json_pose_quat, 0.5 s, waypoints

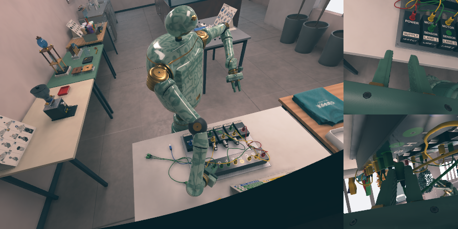R 414 -345 110, 15 87 -47, -99 17 1, 14. L 343 247 209, 51 -57 -64, -74 -67 0, 26. Base. Camera 505 -728 985, -45 52 -73, 83 54 -13
{"right": {"position": [0.414, -0.345, 0.110], "rotation": [0.390, -0.551, 0.659, 0.332], "gripper": 0.014}, "left": {"position": [0.343, 0.247, 0.209], "rotation": [0.173, 0.829, -0.368, 0.384], "gripper": 0.026}, "base": [0.000, 0.000, 0.000]}

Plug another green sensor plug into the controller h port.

{"right": {"position": [0.413, -0.344, 0.099], "rotation": [0.391, -0.551, 0.660, 0.330], "gripper": 0.000}, "left": {"position": [0.343, 0.246, 0.209], "rotation": [0.170, 0.828, -0.369, 0.388]}}
